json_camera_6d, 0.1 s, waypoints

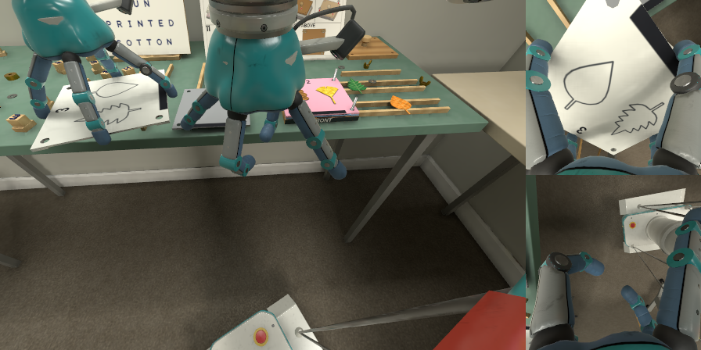R -6 -27 247, 0 64 77, -40 70 -58, 33, tips 0 -23 112, 92 0 112, 0 23 111, -96 0 108. L -220 -103 309, 0 64 77, 95 -25 20, 126, tips 0 84 116, 85 0 116, 0 -85 116, -85 0 116. Base. Head -30 50. Camera 1075, 0 -64 -77
{"right": {"position": [-0.006, -0.027, 0.247], "rotation": [0.916, 0.309, -0.257, -0.402, 0.705, -0.585], "gripper": 0.033, "thumb": [0.000, -0.023, 0.112], "index": [0.092, 0.000, 0.112], "middle": [0.000, 0.023, 0.111], "ring": [-0.096, 0.000, 0.108]}, "left": {"position": [-0.220, -0.103, 0.309], "rotation": [-0.320, -0.725, 0.610, 0.947, -0.248, 0.202], "gripper": 0.126, "thumb": [0.000, 0.084, 0.116], "index": [0.085, 0.000, 0.116], "middle": [0.000, -0.085, 0.116], "ring": [-0.085, 0.000, 0.116]}, "base": [0.000, 0.000, 0.000], "head": [-0.525, 0.873]}

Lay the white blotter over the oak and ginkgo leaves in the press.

{"right": {"position": [-0.006, -0.027, 0.248], "rotation": [0.916, 0.308, -0.258, -0.402, 0.704, -0.585], "gripper": 0.033, "thumb": [0.000, -0.023, 0.112], "index": [0.096, 0.000, 0.108], "middle": [0.000, 0.023, 0.112], "ring": [-0.096, 0.000, 0.108]}, "left": {"position": [-0.220, -0.104, 0.309], "rotation": [-0.329, -0.723, 0.608, 0.944, -0.256, 0.207], "gripper": 0.126, "thumb": [0.000, 0.082, 0.117], "index": [0.082, 0.001, 0.117], "middle": [0.000, -0.082, 0.117], "ring": [-0.083, 0.001, 0.117]}, "base": [0.013, 0.002, -0.039], "head": [-0.524, 0.873]}
